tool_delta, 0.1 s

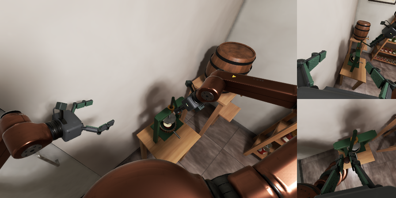R 172 604 428, -25 92 30, 79 1 61, 21. L -208 489 335, 54 47 70, 75 11 -65, 138. Camera 1863, 0 77 64, 100 0 0

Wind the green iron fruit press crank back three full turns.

R484561491499495501494 L500501498500500500500
